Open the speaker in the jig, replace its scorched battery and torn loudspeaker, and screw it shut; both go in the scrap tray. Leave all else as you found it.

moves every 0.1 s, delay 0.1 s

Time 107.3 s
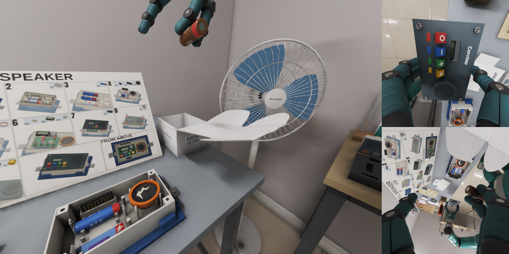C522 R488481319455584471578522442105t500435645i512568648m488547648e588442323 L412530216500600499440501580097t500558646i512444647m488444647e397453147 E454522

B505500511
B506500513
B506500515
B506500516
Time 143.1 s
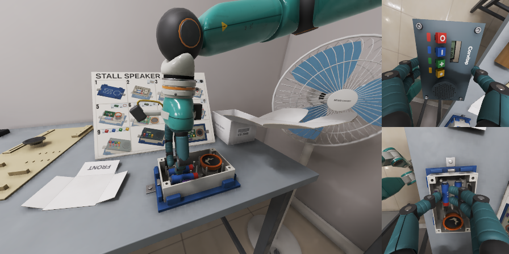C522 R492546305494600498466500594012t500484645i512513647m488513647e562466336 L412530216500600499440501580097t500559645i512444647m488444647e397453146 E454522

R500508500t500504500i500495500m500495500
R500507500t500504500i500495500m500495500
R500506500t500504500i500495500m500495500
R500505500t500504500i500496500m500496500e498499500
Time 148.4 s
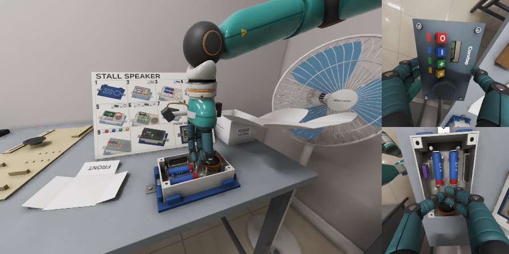C522 R505547313500600500466500594006t500487645i512510647m488510646e573463334 L412530216500600499440501580097t500559645i512444647m488444647e397453146 E454522

R505500502i500522500m500522500
R504500502i500513499
R504500502t500497500
R505500502
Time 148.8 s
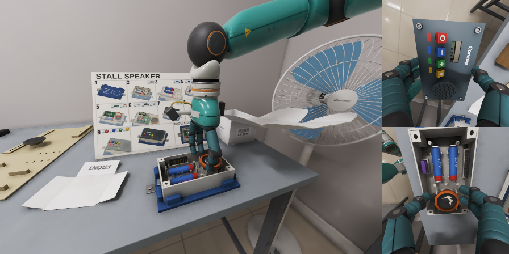C522 R507547314500600500466500594056t500462645i512535647m488536647e575463333 L412530216500600499440501580097t500559645i512444647m488444647e397453146 E454522

R505499501
R504500501
R504500502
R504500503
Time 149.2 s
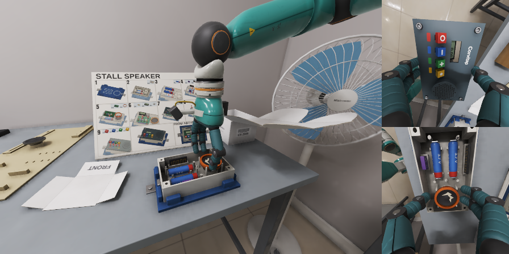C522 R509547315500600500466500594058t500462645i512537647m488537647e577462332 L412530216500600499440501580097t500559645i512444647m488444647e397453146 E454522

R504500502
R505500502
R505500502
R504501502
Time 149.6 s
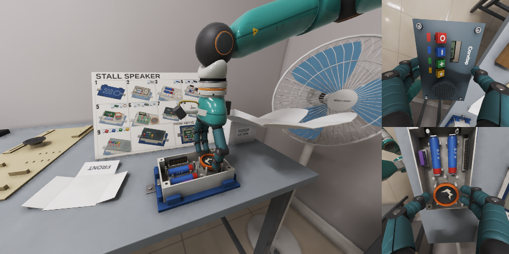C522 R511547316500600500466500594058t500462645i512537647m488537647e579461332 L412530216500600499440501580097t500559645i512444647m488444647e397453146 E454522

R504505502
R504508502
R502511501
R501513500
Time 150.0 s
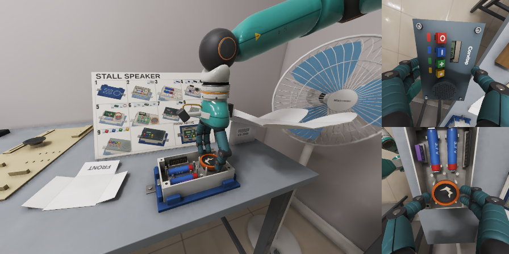C522 R512549317500600500466500594058t500462645i512537647m488537647e581462331 L412530216500600499440501580097t500559645i512444647m488444647e397453146 E454522

R500509500
hold
hold
hold
Rt500505500i500496500m500495500
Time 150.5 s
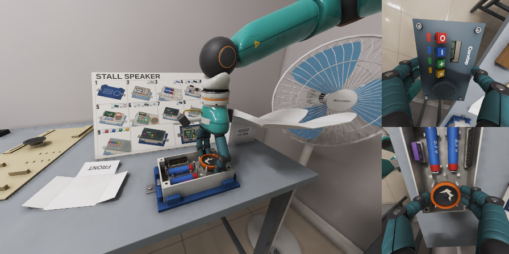C522 R512552317500600500466499594056t500463645i512536646m488536647e580463332 L412530216500600499440501580097t500559645i512444647m488444647e397453147 E454522

hold
Rt500505500i500495500m500495500
Ri500498500m500498500
Rt500510498i500494499m500493499
Rt500517496i500489498m500488497
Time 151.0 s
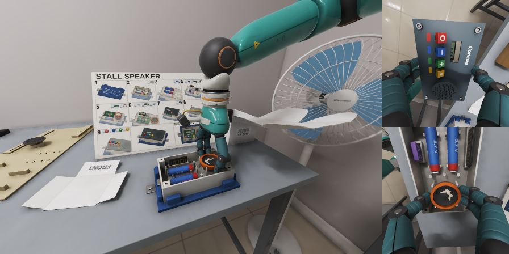C522 R512552317500600500466500594052t500465646i512533646m488533647e580463332 L412530216500600499440501580097t500559645i512444647m488444647e397453147 E454522

R500496500t500518496i500488498m500487497
R500487500t500518496i500487498m500486497
R500478500
R500473499e505484496
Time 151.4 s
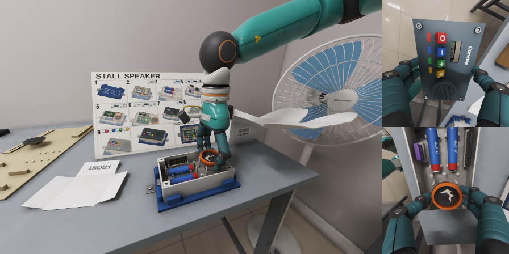C522 R512548317500600500466500594049t500466645i512533646m488533647e581462331 L412530216500600498440501580097t500559645i512444647m488444647e397453146 E454522

R500467499
R499459500
R501452501
R503445505
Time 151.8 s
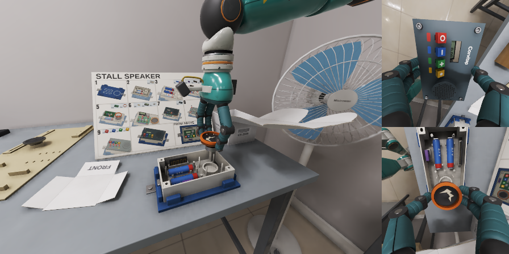C522 R512533317500600500466500594049t500466645i512533646m488533647e584455329 L412530216500600499440501580097t500559645i512444647m488444647e397453146 E454522

R508443513499501500500
R513446522499502500500
R518451531500503500500
R521457537500504500500
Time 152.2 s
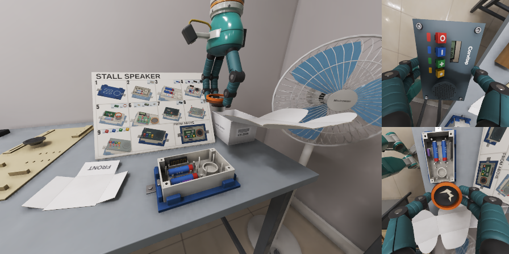C522 R516510324500600500468500595049t500466645i512533646m488533647e591448324 L412530216500600499440501580097t500559645i512444647m488444647e397453146 E454522

R523460539500504500500
R524461540500503500500
R523462538500503500500
R520466534500503500500
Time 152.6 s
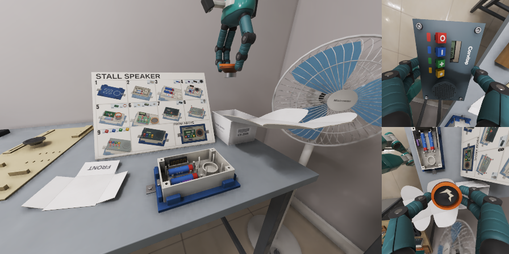C522 R526492341500600500473500596049t500466645i512533646m488533647e597445319 L412530216500600499440501580097t500559645i512444647m488444647e397453146 E454522

R516473528500503500500
R512481520
R507489512
R502495505
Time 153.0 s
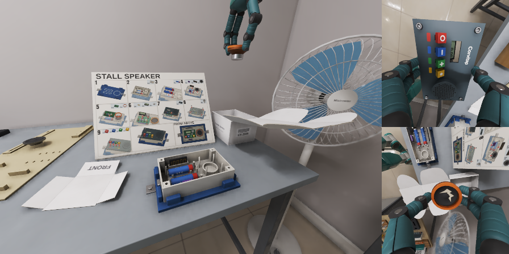C522 R532482352499600499476500597049t500466645i512533646m488533647e597444319 L412530216500600498440501580097t500559645i512444647m488444647e397453146 E454522

hold
hold
hold
hold
B501499501
